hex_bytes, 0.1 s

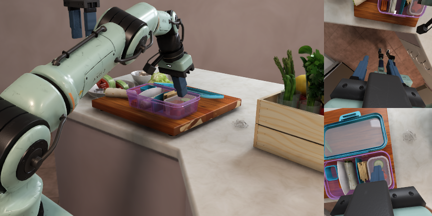R 60 337 1100, 24 93 28, 76 0 -65, 0. L -209 157 1030, 1 100 0, 72 0 -70, 54. Camera 443, 0 33 94, 100 0 0

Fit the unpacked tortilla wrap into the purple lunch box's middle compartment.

7C489675E80080080093088D7998837FA82D8C4852
